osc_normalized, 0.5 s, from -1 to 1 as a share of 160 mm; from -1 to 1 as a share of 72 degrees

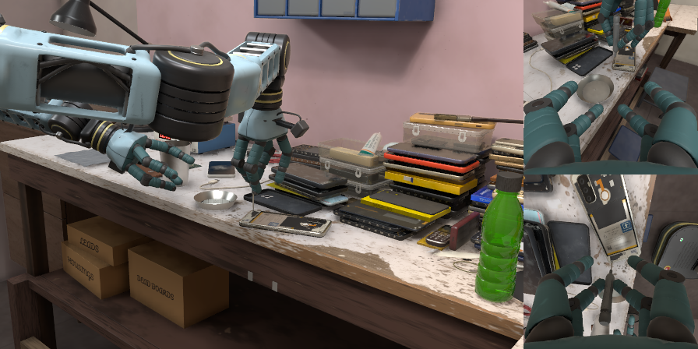R 589 -210 788, 7 12 -99, -99 -7 -8, 44, tips 19 -30 131, 19 30 131, -19 10 129, -19 -14 131. L 514 -62 778, 52 -74 -42, -82 -57 0, 87, tips 19 52 131, 19 -51 131, -19 -18 131, -19 18 131. Camera -100 -897 1070, 68 68 -27, 71 -71 1

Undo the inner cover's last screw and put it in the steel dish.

[0.029, 0.003, 0.000, -0.004, 0.003, 0.153, 0.21, 0.000, 0.000, 0.000, 0.000, 0.000, 0.000, 0.000, 0.000, 0.000, 0.000, 0.000, 0.000, 0.000, 0.000, 0.000, 0.000, 0.000, 0.000, -0.55, 0.000, 0.000, 0.000, 0.000, 0.000, 0.000, 0.000, 0.000, 0.000, 0.000, 0.000, 0.000]
